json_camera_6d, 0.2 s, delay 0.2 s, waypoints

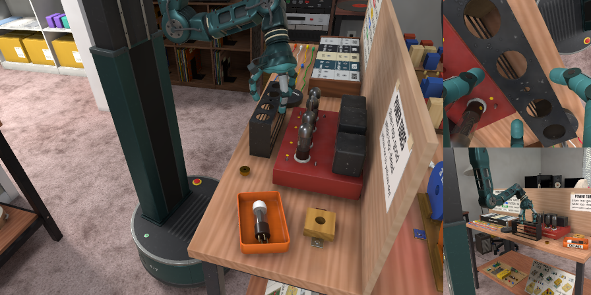R 154 -139 885, 6 79 61, -17 -59 79, 92, tips 0 -55 152, 47 27 152, -47 27 152. Camera 558, -6 -79 -61
{"arm": {"position": [0.154, -0.139, 0.885], "rotation": [-0.983, 0.155, -0.096, -0.170, -0.594, 0.787], "gripper": 0.092, "thumb": [0.000, -0.055, 0.152], "index": [0.047, 0.027, 0.152], "middle": [-0.047, 0.027, 0.152]}}

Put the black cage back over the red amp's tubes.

{"arm": {"position": [0.154, -0.134, 0.889], "rotation": [-0.983, 0.157, -0.096, -0.171, -0.592, 0.788], "gripper": 0.088, "thumb": [0.000, -0.052, 0.152], "index": [0.044, 0.026, 0.152], "middle": [-0.044, 0.025, 0.152]}}
